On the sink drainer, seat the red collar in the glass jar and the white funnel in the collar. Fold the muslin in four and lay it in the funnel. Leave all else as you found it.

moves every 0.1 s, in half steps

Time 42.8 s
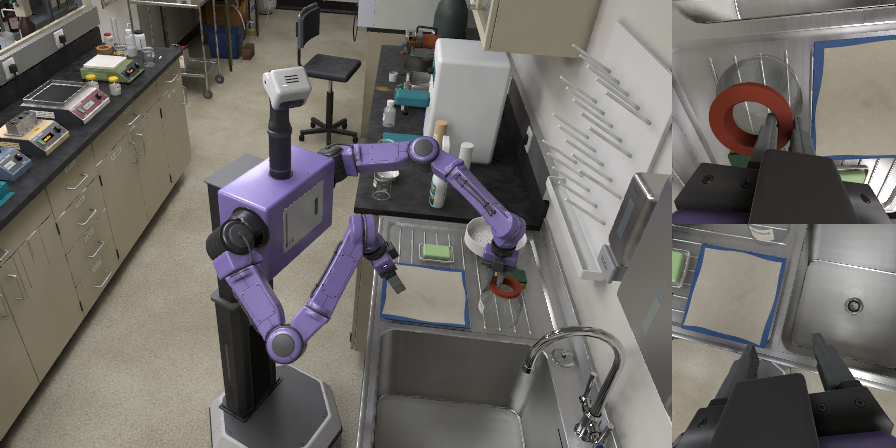C536 R548755540548586514529500404069e478765489 L626781570501600501407500536019e572705630

hold
L500494498
L500480498e500496506
L500470500e500492508
L500468502
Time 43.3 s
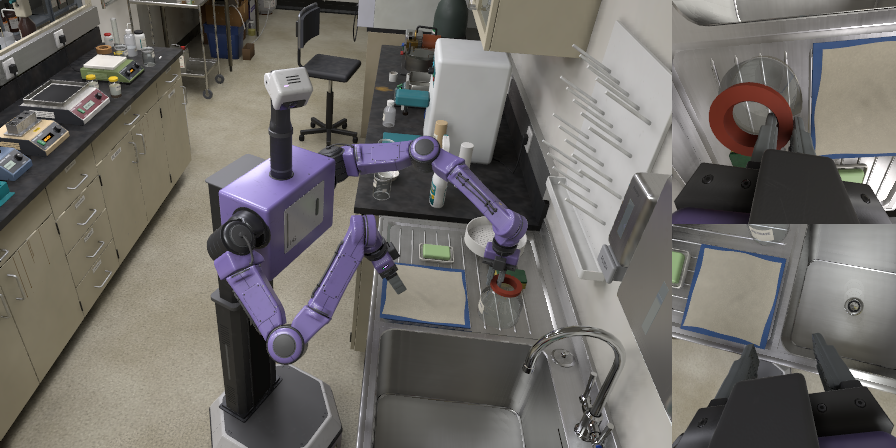C536 R549755540548586514529500404069e478765489 L626779570500600500407500536019e572704630

L498476502
hold
hold
hold
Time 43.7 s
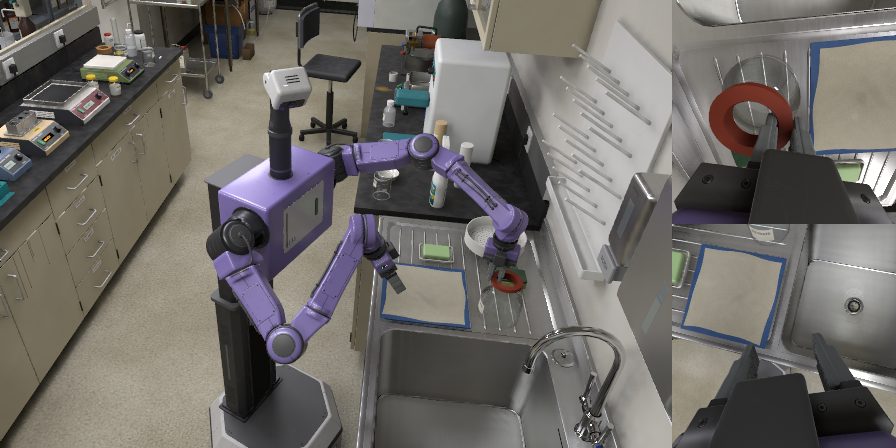C536 R548755540548586514529500404069e478765489 L626776570500600500407500536019e571703631

hold
hold
L500506500496500492500
L500512500493500482500
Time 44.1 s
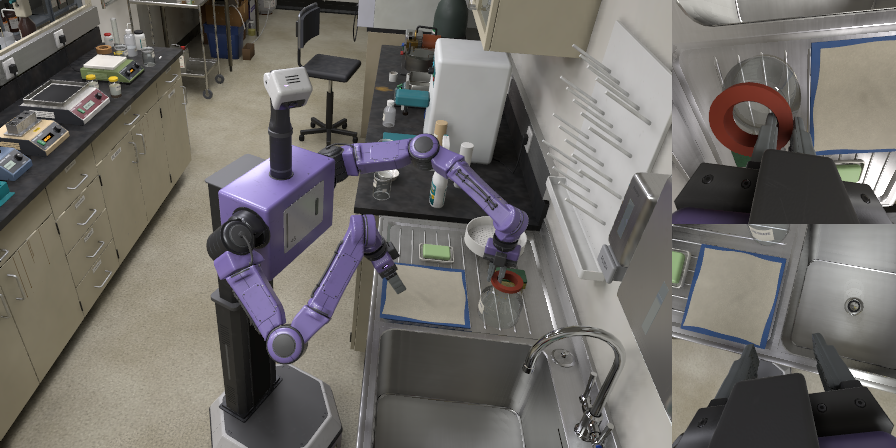C536 R548755540548586514529500404069e478765489 L626776570501600500407501536019e571703631

L502520500491500476500
L500520498491500476500
L500520498493500484500
L498516498
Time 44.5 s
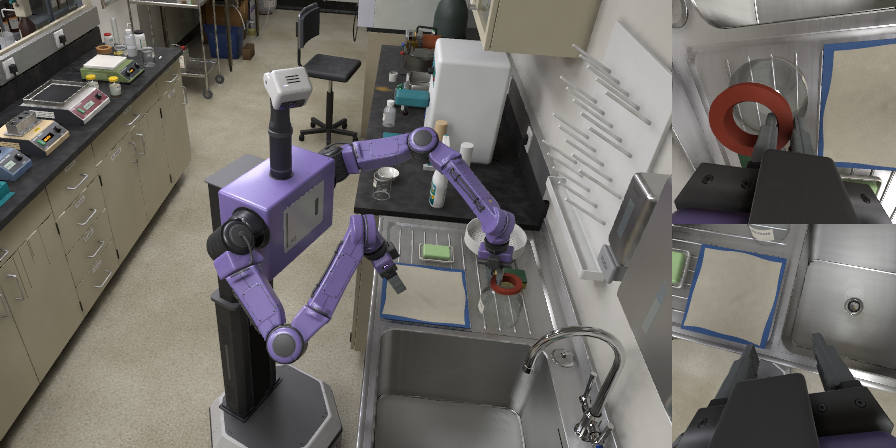C536 R548755540548586514529500404069e478765489 L626780570515599495408516535019e571700637

L494512502
L490506506
L486500505
L486498505502500504500
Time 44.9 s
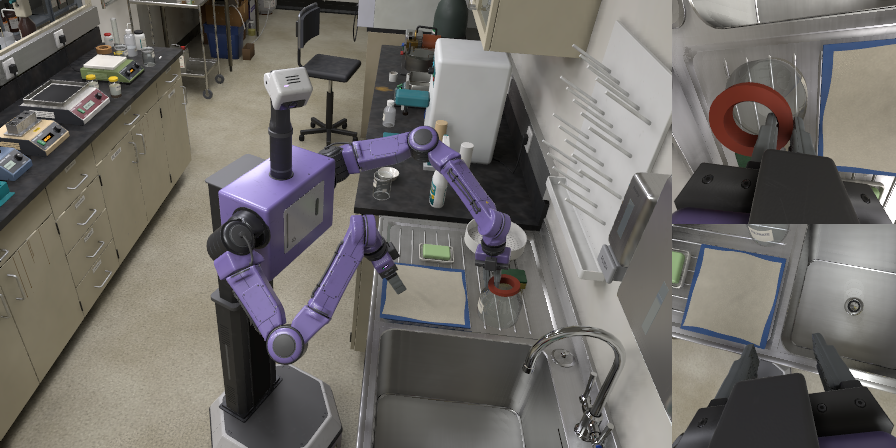C536 R548755540548586514529500404069e478765489 L625782570516599494408517535019e571700639

L490500504506500510500
L498502502507500516500
L502504498509500522500
L502504498507500522500
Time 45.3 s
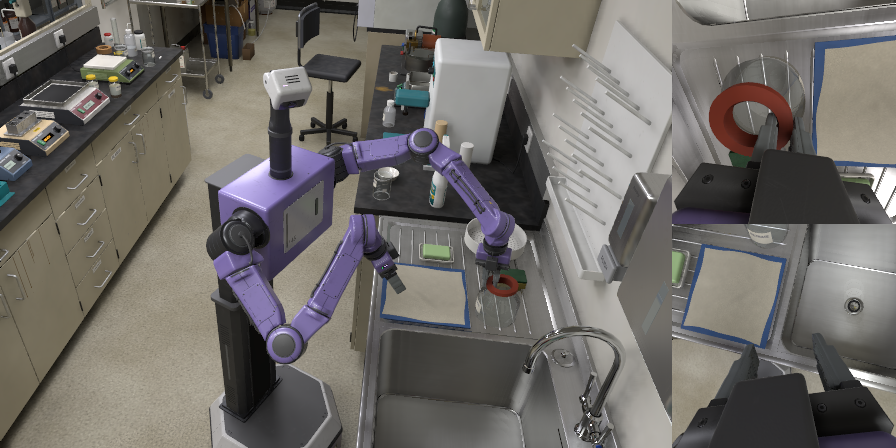C536 R548755540548586514529500404069e478765489 L624782571507600498407507536019e571702635

L502506498505502516500
hold
hold
L498498500500500500500
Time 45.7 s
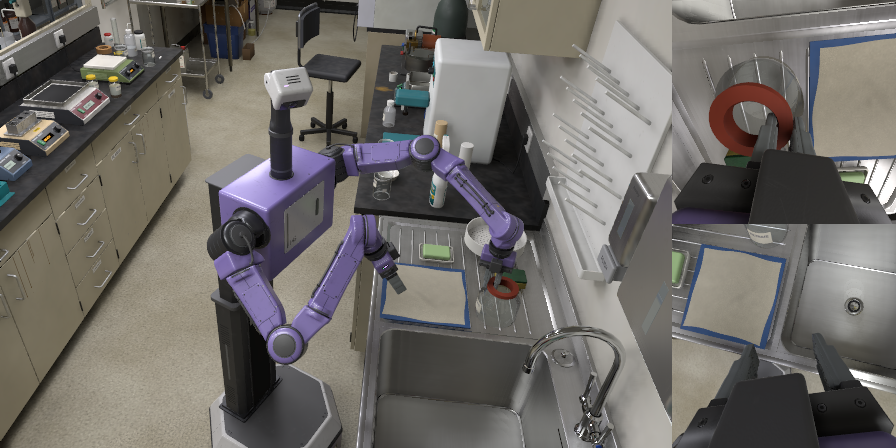C536 R548755540548586514529500404069e478765489 L625783571500600500407500537019e572704632

L498498500
hold
L500500500500500500517
L500498500
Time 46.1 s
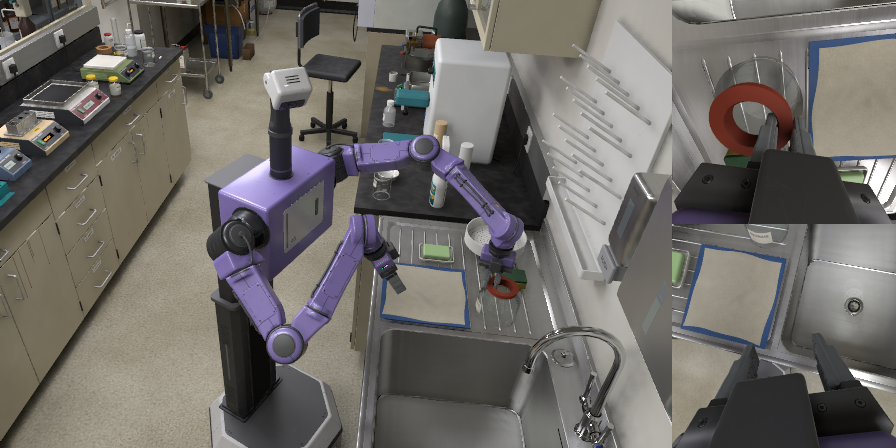C536 R548755540548586514529500404069e478765489 L624782571500600500407500537028e572704631

L500496500
hold
L500492500
L500474500
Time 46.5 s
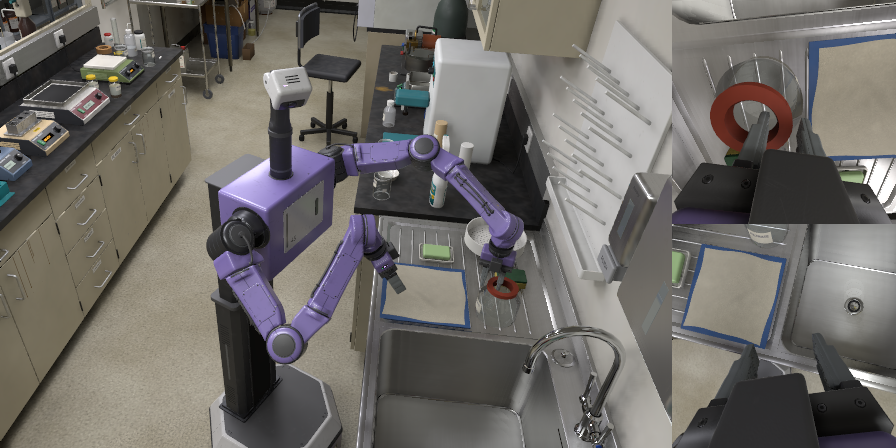C536 R548755540548586514529500404069e478765489 L624782571500600500407500537036e572704631

L500452504e498484512
L499430522
L498422546500500500503
L499444580
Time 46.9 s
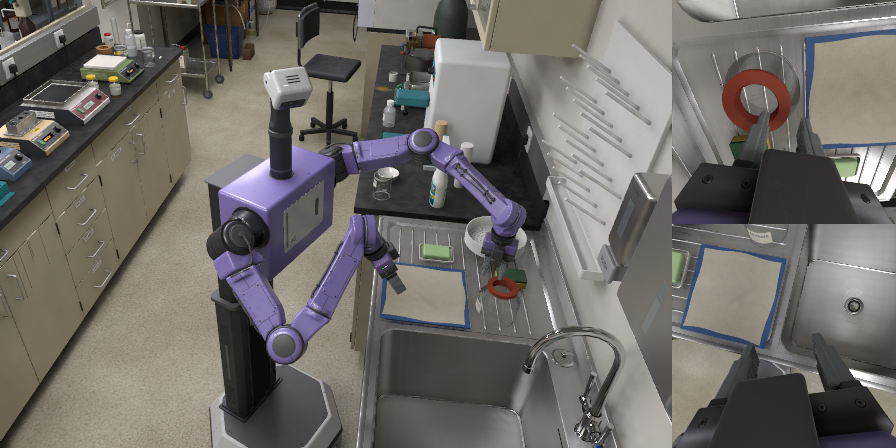C536 R548755539548586515529500404069e478765489 L624771574500600500407500537039e571699636

L498478606
L499504622
L499512626e482508605
L499512626e478516603
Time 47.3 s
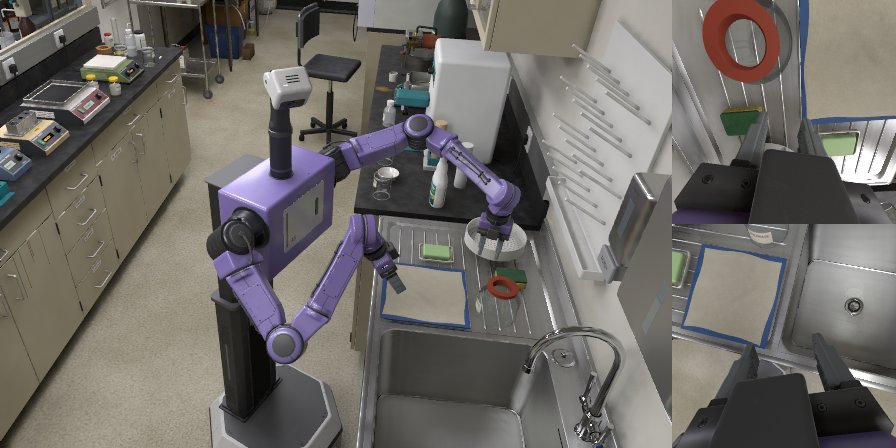C536 R548755540548586515529500404069e478765489 L624769594500600500407500537039e568697654

L497512624502498500504e474522599
L497510624
L497512624500500502504
L499512626500500502500
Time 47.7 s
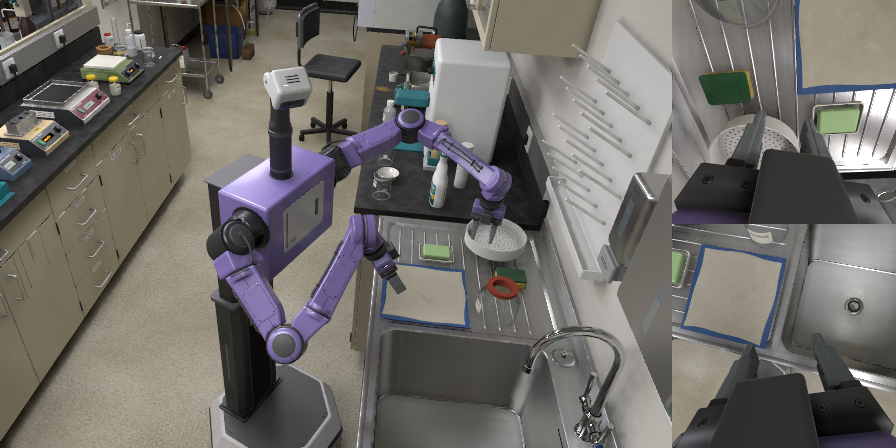C536 R548755540548586515529500404069e478765489 L624771616500600500407500536045e563701672

L499514626
L499518624502500500500
L497520620
L498524616
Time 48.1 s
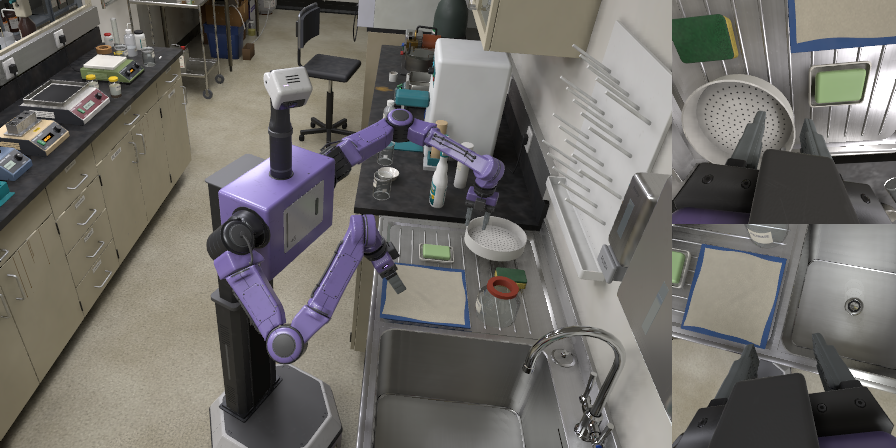C536 R548755540548586515529500404069e478765489 L624774639500600499407500536045e555708685

L498524608
L499524588
L500518564
L501510534
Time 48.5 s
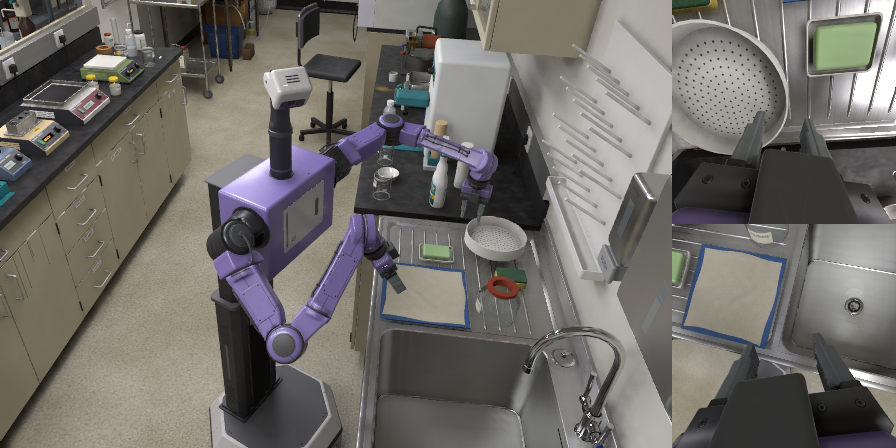C536 R548755540548586514529500404069e478765489 L624778656500600500407500536045e549716693

hold
L500500502
hold
hold
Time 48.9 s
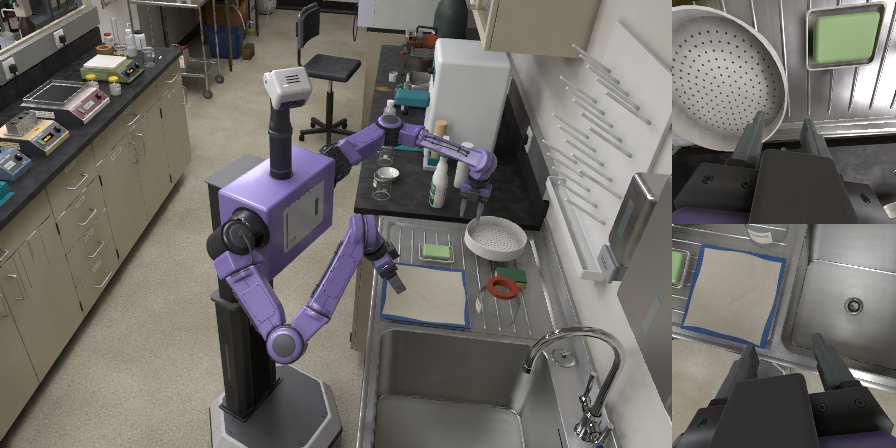C536 R548755540548586514529500404069e478765489 L624778657500600500407500536045e549717693

L500522500
L502542500
L502560500
L502560500
